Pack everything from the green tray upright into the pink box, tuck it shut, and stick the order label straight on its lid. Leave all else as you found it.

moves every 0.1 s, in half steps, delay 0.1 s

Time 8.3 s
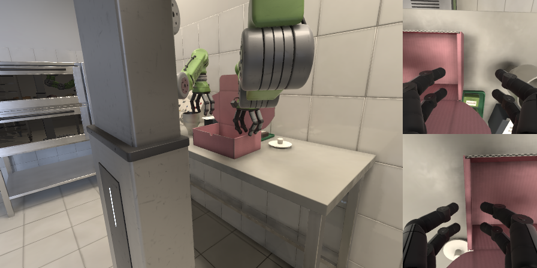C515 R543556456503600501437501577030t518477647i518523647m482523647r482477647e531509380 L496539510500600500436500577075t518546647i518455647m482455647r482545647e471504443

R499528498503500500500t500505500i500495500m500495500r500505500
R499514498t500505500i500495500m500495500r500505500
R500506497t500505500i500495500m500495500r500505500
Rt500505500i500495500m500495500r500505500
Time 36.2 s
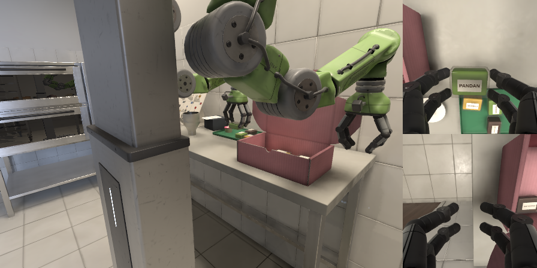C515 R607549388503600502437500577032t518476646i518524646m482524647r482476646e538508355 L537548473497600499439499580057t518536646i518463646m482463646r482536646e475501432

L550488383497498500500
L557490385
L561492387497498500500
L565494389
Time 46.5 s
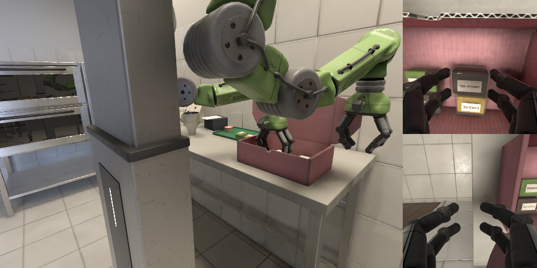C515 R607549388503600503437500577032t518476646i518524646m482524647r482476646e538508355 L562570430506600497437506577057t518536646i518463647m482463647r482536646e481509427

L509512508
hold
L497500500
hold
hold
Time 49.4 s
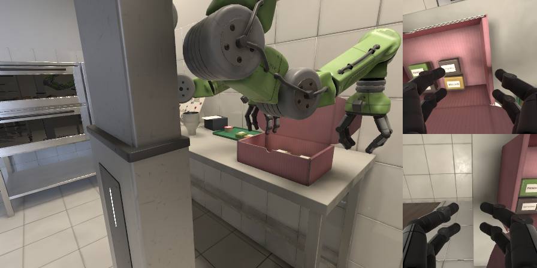C515 R607549388502600503437500577032t518476646i518524646m482524647r482476646e538508355 L550547448506600494460507591076t518546647i518454647m482454647r482546646e476506429

L443498612501556502500
L456506614501558502500
L468514617503558503500
L484518616503560503500e539500548
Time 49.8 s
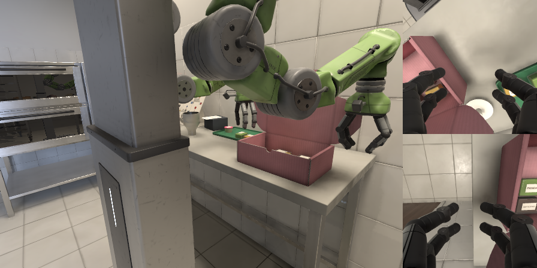C515 R607549388503600503437500577032t518476646i518524646m482524647r482476646e538508355 L541548471503600493499507600076t518546647i518454647m482454647r482546646e478507435

L498522615503564503500e547492558
L508524611501566502500
L516528610503564500500
L521530611503562500500
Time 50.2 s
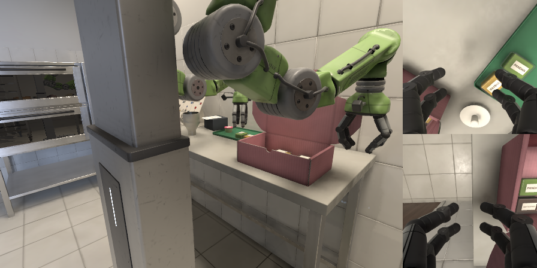C515 R607549388503600503437500577032t518476646i518524646m482524647r482476646e538508355 L542553494498600492542508590076t518546647i518454647m482454647r482546646e488507448

L526534604503558500500
L526534589504554499500
L520532567504542499500
L511532538504522499500
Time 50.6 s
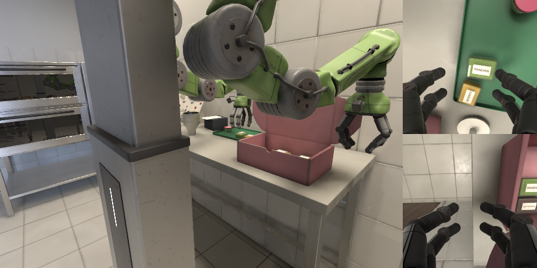C515 R607549388503600502437500577032t518476646i518524646m482524647r482476646e538508354 L547560513494600494572508569076t518546647i518454647m482454647r482546646e498509461

L503526516
hold
hold
hold
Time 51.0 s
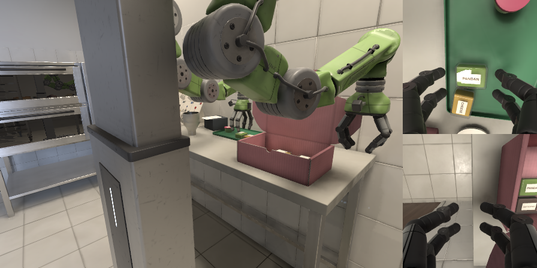C515 R606549388503600503437500577032t518476646i518524646m482524647r482476646e538508354 L547563515495600495574507567076t518546647i518454647m482454647r482546646e498511462

hold
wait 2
L500498497
hold
hold
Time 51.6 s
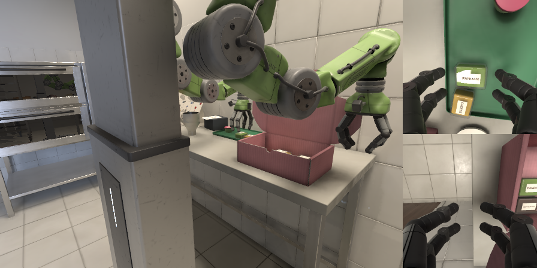C515 R607549388503600502437500577032t518476646i518524646m482524647r482476646e538508354 L548564515495600496574507567076t518546647i518454647m482454647r482546646e498511462

hold
L500514500t500495500i500505500m500505500r500495500
L502530499
L500534497t500495500i500505500m500505500r500495500
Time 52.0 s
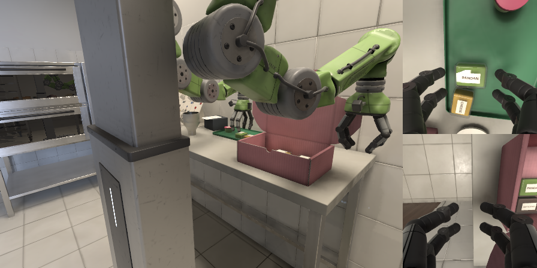C515 R607549388503600503437500577032t518476646i518524646m482524647r482476646e538508354 L548565515495600495574507567071t518543647i518456647m482457647r482544646e498512462

L499526498t500495500i500505500m500505500r500495500
L497516500t500495500i500505500m500505500r500495500
L499508498t500495500i500505500m500505500r500495500
L499502498t500501500i500505500m500505500r500495500
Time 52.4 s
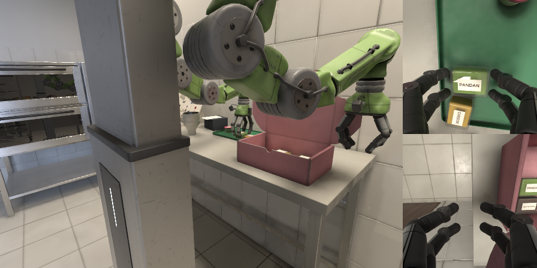C515 R607549388503600503437500577032t518476646i518524646m482524647r482476646e538508354 L548571515495600495574507567060t518538647i518461647m482462647r482538646e498513462

Lt500498500m500504500r500497500
Lt500494499i500509499m500509499r500492499
Lt500489499i500513498m500513498r500486498
L499496498t500490498i500514497m500514497
L499476498r500486498
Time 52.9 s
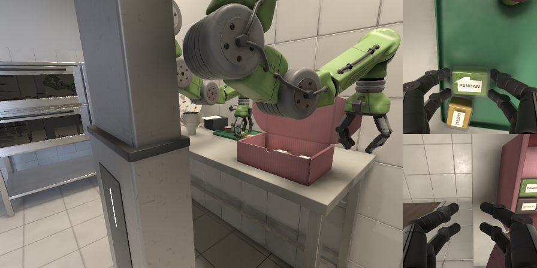C515 R607549388503600502437500577032t518476646i518524646m482524647r482476646e538508355 L548571515495600496574507567057t518536647i518463647m482463647r482537646e498513462

L496452493500498500500
L488436471500486500500i500513498m500513498
L478436443500474500500
L467440415500460500500
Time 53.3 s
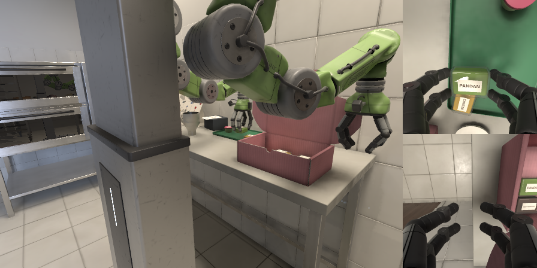C515 R607549388502600502437500577032t518476646i518524646m482524647r482476646e538508354 L546560509496600496567506574057t518537646i518463646m482464646r482537646e495511458

L463448395497450500500
L468456383497444500500
L477462378498444501500
L487468374497444503500
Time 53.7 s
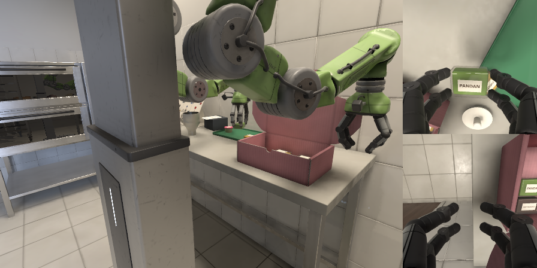C515 R606549388502600502437500577032t518476646i518524646m482524647r482476646e538508355 L540550487498600495536505593057t518537646i518463646m482464646r482537646e484507442

L493472372496444501500e452476441
L503478371496444501500e460492450
L514482372497446500500e470502462
L528488373497450500500
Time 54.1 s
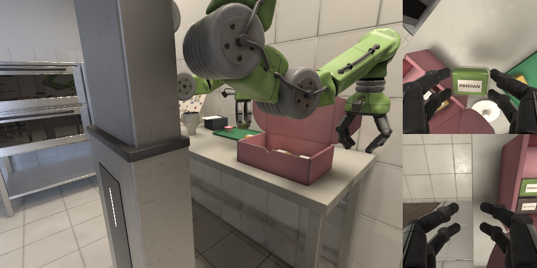C515 R607549388502600502437500577032t518476646i518524646m482524647r482476646e538508355 L541545461501600494498506600057t518537646i518463646m482464646r482537646e475505431

L537492374497454500500
L545496377496456501500
L549498379497456500500
L555502382497458500500
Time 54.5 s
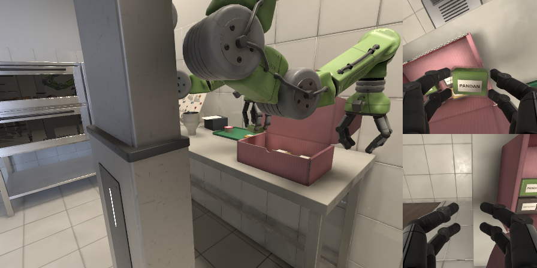C515 R607549388503600502437500577032t518476646i518524646m482524647r482476646e538508355 L550544436502600494467506594057t518537646i518463646m482464646r482537646e475502427

L557506382497460500500
L560512383499460498500
L560520388499462498500
L547538413497472497500
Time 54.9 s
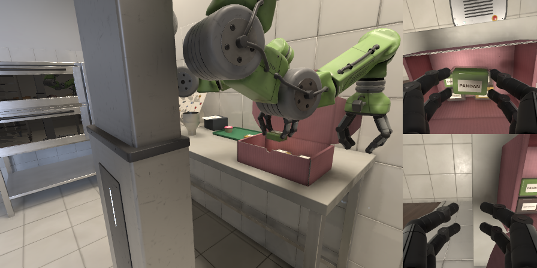C515 R607549388503600502437500577032t518476646i518524646m482524647r482476646e538508355 L562547413503600495442506582057t518537646i518463646m482464646r482537646e485501423

L532556441497484497500
L514570470499492498500
L504574489
L499572498
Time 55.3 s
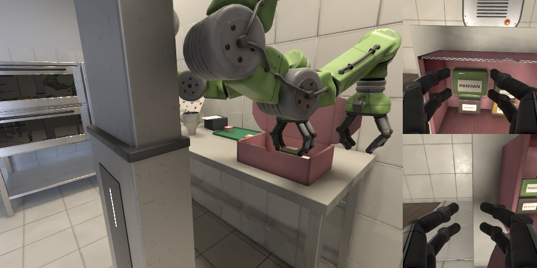C515 R607549387503600503437500577032t518476646i518524646m482524647r482476646e538508355 L566560405503600495436506577057t518537646i518463646m482464646r482537646e489506421

L501562502
L504546505
L505532506
L504516505
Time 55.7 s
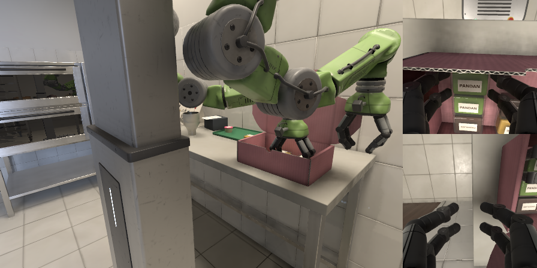C515 R607549387502600503437500577032t518476646i518524646m482524647r482476646e538508355 L567570406504600495436506577057t518537646i518463646m482464646r482537646e489510422

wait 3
Lt500495499i500507499m500507499r500493499
Lt500499500i500500501m500501500r500500501
Lt500501500i500499500m500499500r500501500
Lt500502500i500499500m500499500r500501500
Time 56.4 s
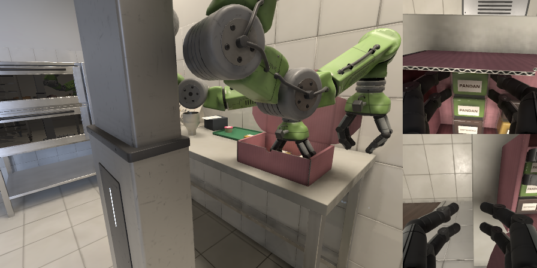C515 R607549388502600503437500577032t518476646i518524646m482524647r482476646e538508355 L568571406504600495436507577061t518538646i518461647m482462646r482539647e489510422

Lt500502500i500498500m500498500r500502500
L497500500t500503500i500498500m500497500r500503500
Lt500507500i500493500m500492500r500508500
Lm500493500r500508500
hold
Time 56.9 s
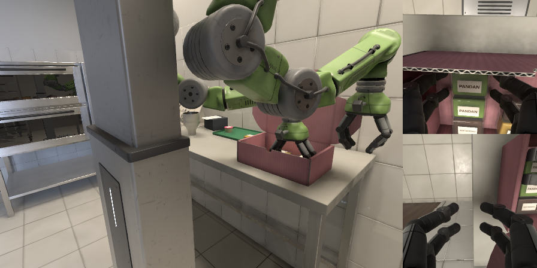C515 R607549387502600503437500577032t518476646i518524646m482524647r482476646e538508355 L568571406504600495436507577072t518545646i518456647m482456647r482545647e489510422

Lr500502500
L497486500
L498462501
L498436504r500499500
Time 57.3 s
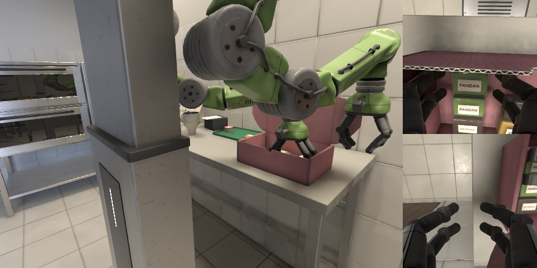C515 R607549388502600503437500577032t518476646i518524646m482524647r482476646e538508355 L568568406504600495436507577075t518546646i518454647m482454646r482547647e489509422

L498418510
L487418527e494476508
L469432553499502498500e477494517
L450452580499504498500
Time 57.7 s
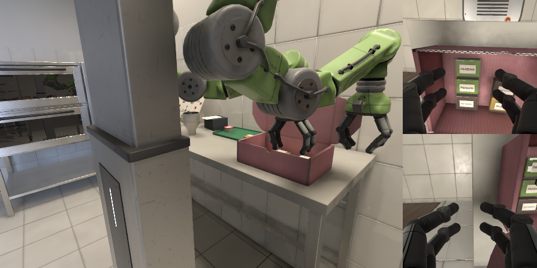C515 R607549387502600503437499577032t518476646i518524646m482524647r482476646e538508355 L565552412505600494437508577075t518546646i518454647m482454646r482546647e487505423

L438470597
L433484607498504501500
L433494610498504501500
L435500608500504500500
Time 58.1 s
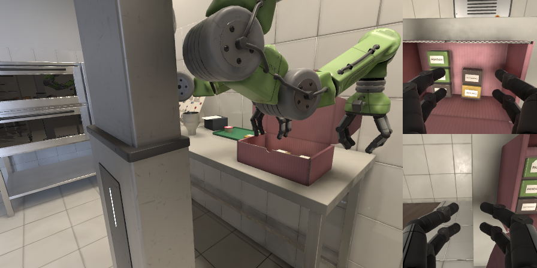C515 R606549388502600503437500577032t518476646i518524646m482524647r482476646e538508355 L553548433506600492439510579075t518546646i518454647m482454646r482546647e475505427

L438506609500504500500
L440510612500504500500
L444516613
L453524614500504500500
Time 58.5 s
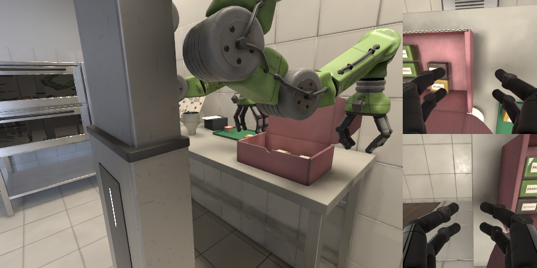C515 R607549388502600503437500577032t518476646i518524646m482524647r482476646e538508355 L541550455507599491441511580075t518546646i518454647m482454646r482546647e470506428

L461530615500504500500
L478536616500504500500
L498538618500504500500
L528532610502506499500
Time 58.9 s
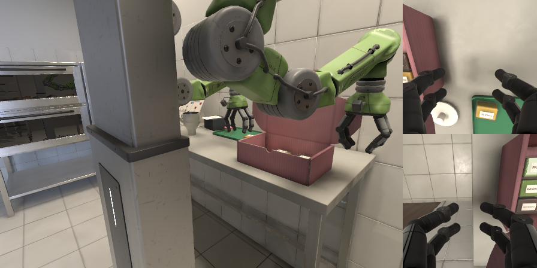C515 R607549388503600503437500577032t518476646i518524646m482524647r482476646e538508355 L537557478507599489444513582075t518546646i518454647m482454646r482546647e476509436

L559522600500504497500
L577512581500504497500
L583506563
L568510542502502499500
